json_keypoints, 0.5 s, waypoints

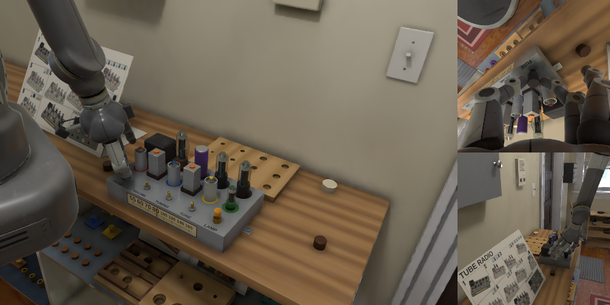R 371 263 89, 26 -4 -97, 36 93 5, 25, tips 0 -25 175, 30 98 174, 0 23 177, -30 102 174. Base. Camera 53 -463 610, 57 63 -52, 77 -63 7
{"arm": {"points": [340.0, 267.7, 205.0, 363.1, 241.8, 88.0, 379.0, 283.4, 90.4], "thumb": [0.0, -25.3, 175.0], "index": [30.3, 98.0, 174.4], "middle": [0.0, 22.5, 177.2], "ring": [-30.3, 102.3, 173.8]}, "base": [0.0, 0.0, 0.000]}

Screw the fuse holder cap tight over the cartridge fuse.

{"arm": {"points": [347.4, 240.4, 205.1, 382.3, 240.4, 88.0, 359.8, 280.7, 90.4], "thumb": [0.0, -25.8, 174.9], "index": [30.3, 103.6, 172.4], "middle": [0.0, 23.0, 177.1], "ring": [-30.3, 106.6, 171.3]}}
